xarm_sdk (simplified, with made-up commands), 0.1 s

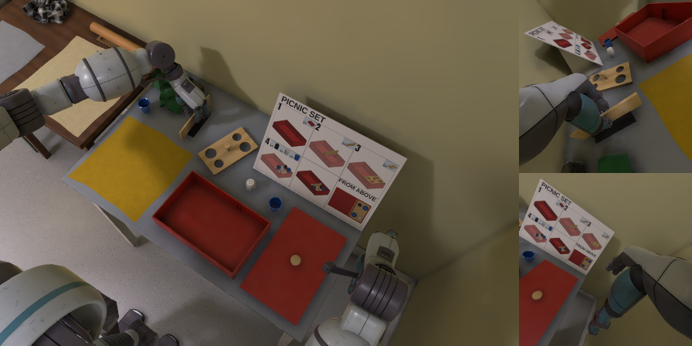R 521 -598 293, 0 0 -100, 100 0 0, 119, tips 21 -14 152, 30 130 154, 6 130 155. L 754 130 52, 0 0 -100, -3 100 0, 2, tips 22 -47 153, 30 -70 154, 6 -69 154. Base. Camera 162 -506 1287, 38 23 -90, 54 -84 1
right.set_servo_cartesian([521.5, -597.9, 293.1, -179.9, 0.1, 90.0])
right.set_gripper_position(850)
right.move_thumb(21.3, -13.6, 151.9)
right.move_index(29.9, 129.6, 153.6)
right.move_middle(5.7, 130.3, 154.5)
left.set_servo_cartesian([754.1, 129.6, 51.8, 179.9, -0.2, -178.4])
left.set_gripper_position(15)
left.move_thumb(21.7, -47.2, 153.0)
left.move_index(29.9, -69.9, 154.4)
left.move_middle(5.8, -69.4, 154.4)
base.move(0.0, 0.0, 0.0)

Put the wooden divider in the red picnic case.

right.set_servo_cartesian([521.2, -597.9, 293.5, -179.9, 0.1, 90.0])
left.set_servo_cartesian([752.8, 128.7, 92.6, 179.9, -0.2, -178.4])
left.set_gripper_position(0)
left.move_thumb(22.0, -53.6, 151.0)
left.move_index(29.7, -66.4, 153.2)
left.move_middle(6.0, -67.3, 153.5)
base.move(0.1, 0.1, 0.0)
